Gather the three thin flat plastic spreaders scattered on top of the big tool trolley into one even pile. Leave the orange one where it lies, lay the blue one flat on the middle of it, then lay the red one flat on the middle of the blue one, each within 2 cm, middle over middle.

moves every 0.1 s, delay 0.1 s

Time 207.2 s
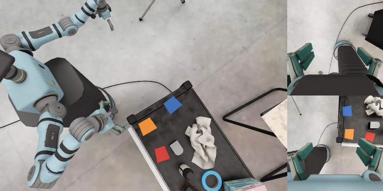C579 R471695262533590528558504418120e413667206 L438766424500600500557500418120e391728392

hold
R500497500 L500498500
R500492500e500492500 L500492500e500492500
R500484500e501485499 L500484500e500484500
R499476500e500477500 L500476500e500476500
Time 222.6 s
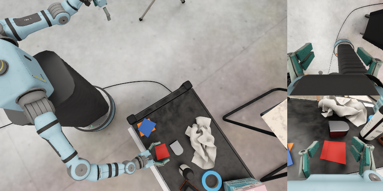C579 R528764214580554526539486409094e431701204 L438739424500600500557500418120e391700392

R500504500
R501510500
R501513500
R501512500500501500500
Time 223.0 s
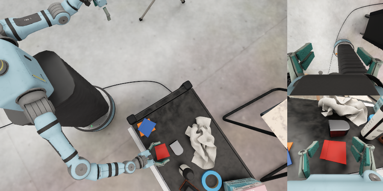C579 R528767214580554526539486409094e430707206 L438739424500600500557500418120e391700392

R500509500
R500506500
R500506500
R500506499499500501476
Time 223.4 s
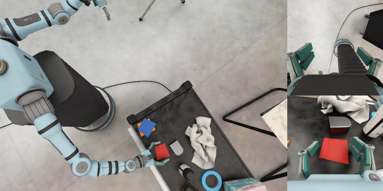C579 R528769214581553526538487408094e430710207 L437739424500600500557500418120e391700392

hold
hold
hold
hold
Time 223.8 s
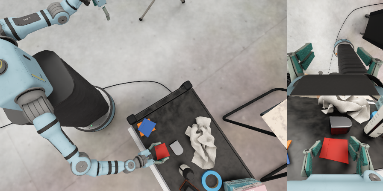C579 R528769214580554527539488409078e430710207 L437739424500600500557500418120e391700392

hold
hold
R502504498
R502499499498501500490
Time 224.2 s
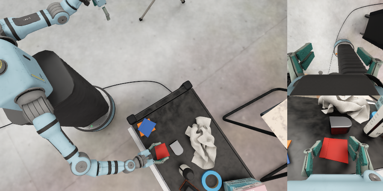C579 R528769214580554526538488408078e430710207 L437739424500600500557500418120e391700392

R500493503
R497488507500500499500
R495489507500499500500
R495493504
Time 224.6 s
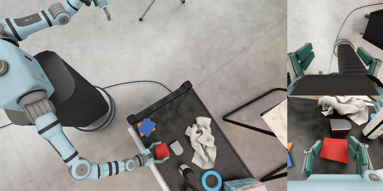C579 R527766216581554525538486408078e430702204 L438739424500600500557500418120e391700392

R497497502
hold
hold
R497501504501497500500
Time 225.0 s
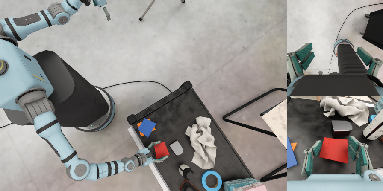C579 R527765216580554525538486409078e431700204 L438739424500600500557500418120e391700392

R492500513501492500500
R487499521500486500500
R483498525500483500500
R481497528500481501500
